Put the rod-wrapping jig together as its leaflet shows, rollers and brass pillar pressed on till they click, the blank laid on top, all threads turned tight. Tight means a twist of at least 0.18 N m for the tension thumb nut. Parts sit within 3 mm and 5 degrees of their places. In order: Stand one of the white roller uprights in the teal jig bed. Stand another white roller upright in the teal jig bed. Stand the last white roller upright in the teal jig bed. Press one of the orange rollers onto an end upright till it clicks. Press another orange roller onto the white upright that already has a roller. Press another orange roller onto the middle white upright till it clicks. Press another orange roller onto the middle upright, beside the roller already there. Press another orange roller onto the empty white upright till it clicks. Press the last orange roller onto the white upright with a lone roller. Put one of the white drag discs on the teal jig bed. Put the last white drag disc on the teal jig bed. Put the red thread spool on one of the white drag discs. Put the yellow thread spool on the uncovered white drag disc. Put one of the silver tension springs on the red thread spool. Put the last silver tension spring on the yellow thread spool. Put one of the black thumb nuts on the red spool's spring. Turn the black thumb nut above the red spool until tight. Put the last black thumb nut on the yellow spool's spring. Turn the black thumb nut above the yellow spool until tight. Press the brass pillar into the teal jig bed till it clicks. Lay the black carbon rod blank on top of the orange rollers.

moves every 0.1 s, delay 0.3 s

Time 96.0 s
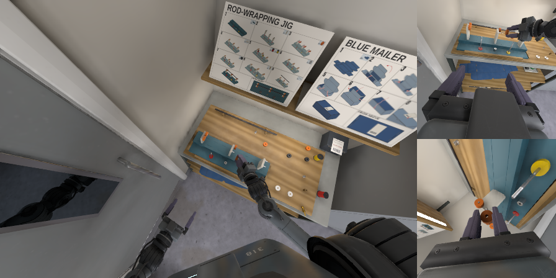C570 R540704301479553582470576443027e597636189 L470690241549542576584500446094e420618128

R503510512
R499507508
R496503506
R494501504
R493500502
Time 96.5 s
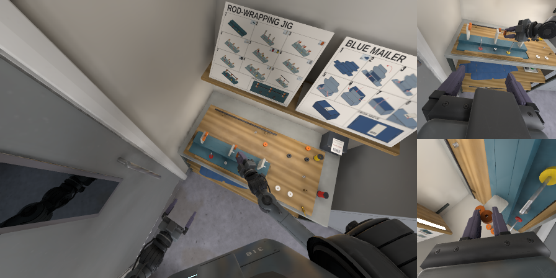C570 R542709307479553582470577443027e597639194 L470690241549542576584500446094e420618128

R494500502
R496500503
R497499503
R496499502
R494500502
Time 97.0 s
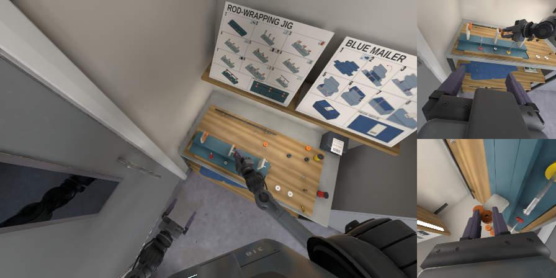C570 R539710309479553582470576443027e594640196 L470690241549542576584500446094e420618128

R492500504
hold
hold
hold
R496499502499500498500
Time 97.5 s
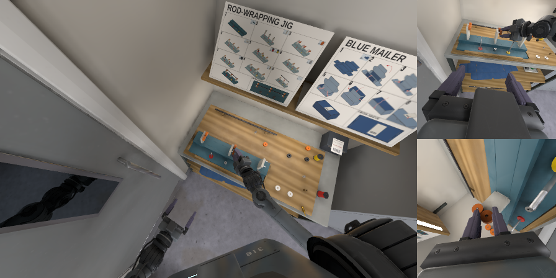C570 R536710311479553582470576443027e592642198 L470690241549542576584500446094e420618128

R491498505498500496500
R487497506499500497500
R484496508500499499500
R480495510
R478495512501498501500
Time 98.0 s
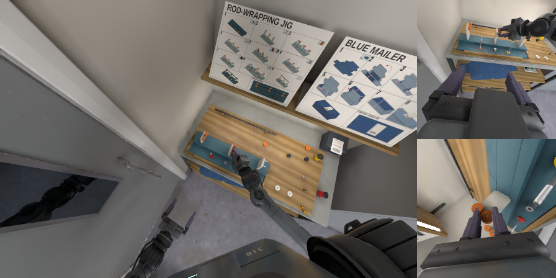C570 R535710311481556581473576441027e590643199 L470691241549542576584500446094e420618128

R477495512
R480495511
R487496507503498505500
R494498503504498506500
R499499500503498506500
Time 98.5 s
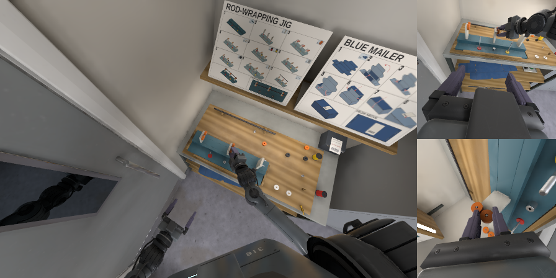C570 R534709312485559580476576440028e586644200 L471691241549542576584500446094e420618128

R504500498502498505500
R506501496502499504500
R507501496502500503500
R505501497
hold
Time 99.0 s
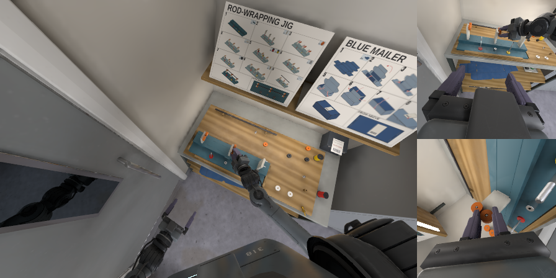C570 R535709311480555581472576442027e591642198 L470690241549542576584500446094e420618128

hold
hold
R503500499
R506500497
R507500497
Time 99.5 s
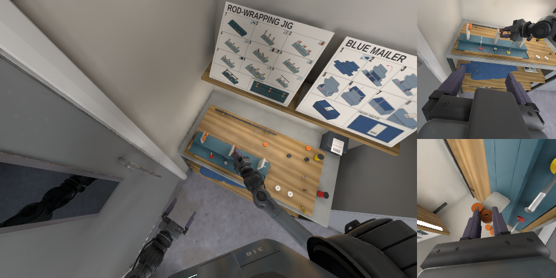C570 R537710310479553582470577443027e593641197 L470690241549542576584500446094e420618128

R506499497
R503499498
hold
hold
hold
